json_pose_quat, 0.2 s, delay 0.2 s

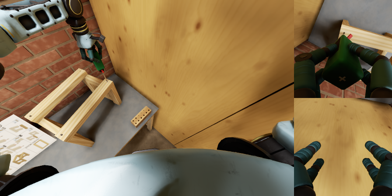R 442 -62 1558, 35 -28 -90, 64 77 1, 78, tips 19 -47 131, 19 47 131, -19 47 131, -19 -47 131. L 600 196 1246, 3 1 -100, -95 30 -3, 16, tips 21 15 128, 19 -17 129, -19 -16 129, -19 17 129. Base. Camera 116 -10 1597, 51 -7 -86, -13 -99 0
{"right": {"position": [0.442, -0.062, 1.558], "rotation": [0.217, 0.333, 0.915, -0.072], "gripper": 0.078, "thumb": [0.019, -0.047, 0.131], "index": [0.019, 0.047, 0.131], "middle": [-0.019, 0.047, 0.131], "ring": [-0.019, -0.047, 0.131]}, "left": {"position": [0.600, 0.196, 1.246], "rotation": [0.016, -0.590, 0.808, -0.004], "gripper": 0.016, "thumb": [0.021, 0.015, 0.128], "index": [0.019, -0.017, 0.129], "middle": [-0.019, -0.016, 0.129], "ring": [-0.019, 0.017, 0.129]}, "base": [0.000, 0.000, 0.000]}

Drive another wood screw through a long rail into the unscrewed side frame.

{"right": {"position": [0.445, -0.061, 1.558], "rotation": [0.216, 0.333, 0.915, -0.073], "gripper": 0.077}, "left": {"position": [0.601, 0.197, 1.233], "rotation": [0.013, -0.586, 0.810, -0.003], "gripper": 0.001, "thumb": [0.018, -0.019, 0.104], "index": [0.019, 0.032, 0.082], "middle": [-0.019, 0.032, 0.082], "ring": [-0.019, -0.033, 0.082]}, "base": [0.000, 0.000, -0.001]}
